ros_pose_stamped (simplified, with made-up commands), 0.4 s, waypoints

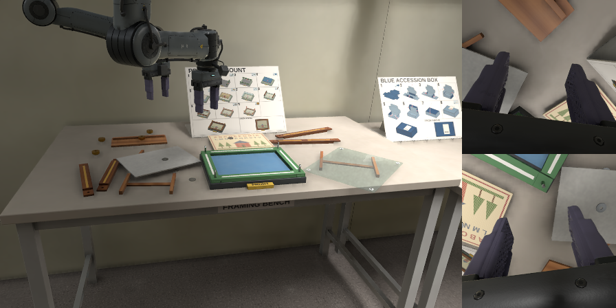R 294 -20 190, 0 0 -100, -92 -40 0, 60. L 193 214 191, 1 0 -100, 92 40 1, 61. Base. Camera -154 -1093 485, 42 83 -37, 90 -44 3
right_pose: {position: {x: 0.2937, y: -0.0198, z: 0.1900}, orientation: {x: -0.837, y: 0.548, z: 0.000, w: 0.001}}
right_gripper: {position: 0.0596}
left_pose: {position: {x: 0.1929, y: 0.2143, z: 0.1906}, orientation: {x: 0.547, y: 0.837, z: 0.002, w: 0.002}}
left_gripper: {position: 0.0611}
base: {forward: 0.0000, left: 0.0000, turn_left: 0.000}

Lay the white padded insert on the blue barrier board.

right_pose: {position: {x: 0.2909, y: -0.0209, z: 0.1893}, orientation: {x: -0.837, y: 0.548, z: 0.001, w: 0.000}}
left_pose: {position: {x: 0.1902, y: 0.2132, z: 0.1899}, orientation: {x: 0.547, y: 0.837, z: 0.001, w: 0.001}}
base: {forward: -0.0775, left: -0.0181, turn_left: -0.148}
